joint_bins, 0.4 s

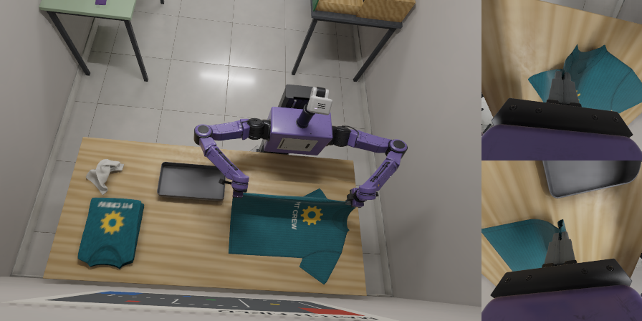R joints 118 77 77 120 -33 -125 -3, 413 -320 953, 0 0 -100, -100 1 0, 4. L joints 136 72 58 119 -34 -116 -9, 420 305 954, 0 0 -100, 100 -2 0, 4. Torso joints 643. Base. Camera 841 -426 2479, -38 7 -92, -5 99 10

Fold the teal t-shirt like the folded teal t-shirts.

137 97 129 84 146 113 124 0 128 96 134 83 148 119 116 0 128 128 128 128
